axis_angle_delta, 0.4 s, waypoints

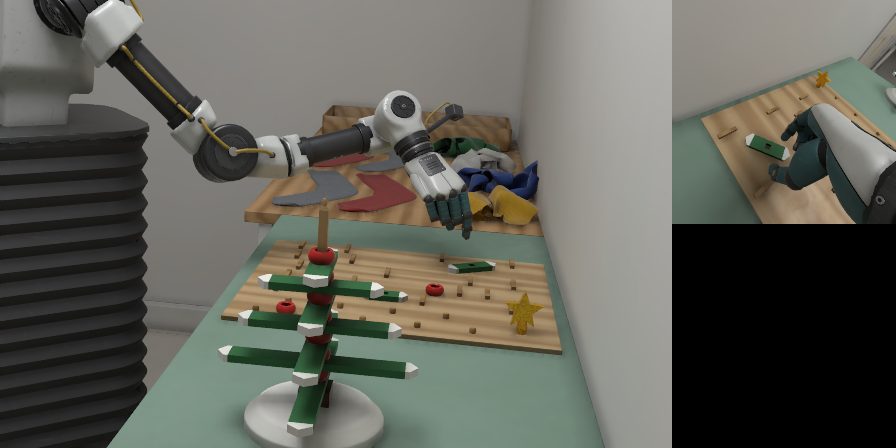R 574 -507 80, 33 -6 -94, -17 -99 1, 23, tips 15 20 124, 15 73 125, 6 43 74, -10 40 66, -22 39 60. Base. Camera -456 -1711 513, 52 81 -27, 85 -53 5

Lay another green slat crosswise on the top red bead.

position: 1.2 -1.9 -1.3; rotation: -0.56 0.83 0.01 0.1; gripper: 1.7; thumb: 0.0 0.3 0.0; index: 0.0 -0.3 0.0; middle: 0.0 0.1 0.0; ring: 0.0 0.1 -0.1; little: 0.1 0.0 -0.1
base: 0.0 0.0 0.0
